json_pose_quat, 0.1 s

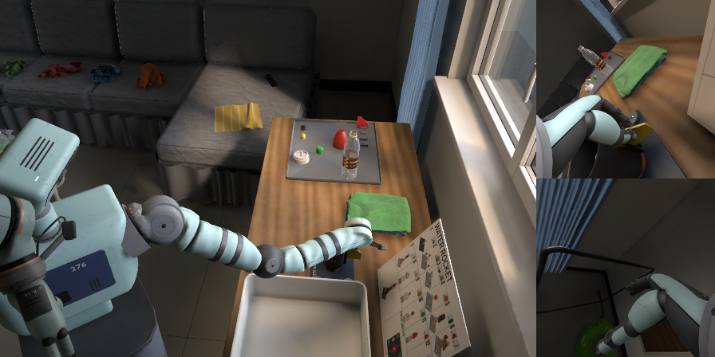R 405 -10 644, 0 0 -100, 100 0 0, 81, tips 13 -10 103, 18 89 104, 3 90 105. L 130 813 101, 0 -1 -100, 80 -60 1, 0, tips 12 -33 105, 16 -44 105, 3 -45 105. Base. Camera 863 65 1242, -67 39 -63, 52 85 -2
{"right": {"position": [0.405, -0.010, 0.644], "rotation": [0.000, 0.707, 0.707, -0.001], "gripper": 0.081, "thumb": [0.013, -0.010, 0.103], "index": [0.018, 0.089, 0.104], "middle": [0.003, 0.090, 0.105]}, "left": {"position": [0.130, 0.813, 0.101], "rotation": [0.003, 0.895, 0.446, 0.000], "gripper": 0.000, "thumb": [0.012, -0.033, 0.105], "index": [0.016, -0.044, 0.105], "middle": [0.003, -0.045, 0.105]}, "base": [0.000, 0.000, 0.000]}

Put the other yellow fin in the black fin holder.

{"right": {"position": [0.404, -0.010, 0.644]}, "left": {"position": [0.130, 0.813, 0.089], "thumb": [0.013, -0.043, 0.102], "index": [0.016, -0.037, 0.102], "middle": [0.003, -0.043, 0.104]}}
